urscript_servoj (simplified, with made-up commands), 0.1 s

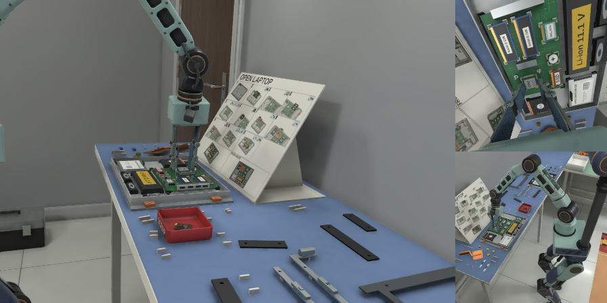R joints 26 42 11 99 7 39 85, 537 -102 33, 7 20 -98, -95 31 -1, 34. Torso joints 363. Base. Camera -89 -987 329, 65 73 -23, 76 -65 7
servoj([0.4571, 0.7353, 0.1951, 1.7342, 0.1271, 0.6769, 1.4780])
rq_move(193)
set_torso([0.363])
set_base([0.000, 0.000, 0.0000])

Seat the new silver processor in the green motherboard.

servoj([0.4573, 0.7371, 0.1955, 1.7345, 0.1275, 0.6757, 1.4773])
rq_move(165)
